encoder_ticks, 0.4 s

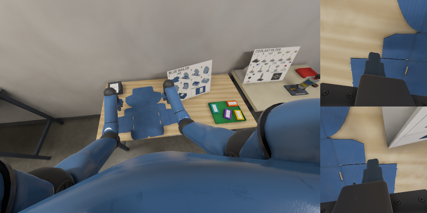R joints -7 23 73 -3 -96 -2, 576 -170 72, 1 -5 -100, 14 -99 5, 0. L joints 2 23 73 -3 -96 -11, 577 248 70, 1 5 -100, -14 -99 -6, 0. Torso joints 752. Base. Head -10 60. Camera 97 -12 861, 49 -9 -87, -18 -98 0
1972,2312,2880,2012,953,2027,0,2074,2309,2883,2012,959,1928,0,752,0,0,2048,1931,2733

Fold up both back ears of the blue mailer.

1971,2319,2771,2013,1054,2034,0,2074,2311,2784,2015,1055,1934,0,752,0,0,2048,1932,2733
